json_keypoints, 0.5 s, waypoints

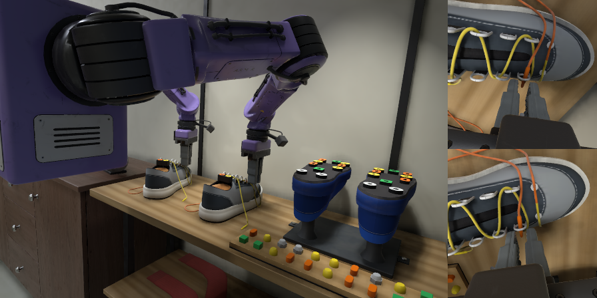R 572 -144 891, -1 0 -100, 100 5 -1, 13. L 566 153 892, 0 1 -100, 92 39 0, 13. Base. Camera -131 -578 1124, 77 61 -17, 63 -78 5
{"right": {"points": [572.7, -144.2, 1011.2, 555.6, -144.8, 891.3, 588.1, -143.0, 891.0]}, "left": {"points": [565.9, 152.4, 1012.2, 581.1, 159.4, 892.3, 551.0, 146.8, 892.2]}, "base": [0.0, 0.0, 0.000]}

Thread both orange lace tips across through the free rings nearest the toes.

{"right": {"points": [572.4, -144.1, 1005.6, 562.2, -143.8, 885.6, 582.1, -142.9, 885.6]}, "left": {"points": [565.7, 152.5, 1006.4, 574.7, 157.6, 886.4, 556.2, 150.0, 886.4]}}
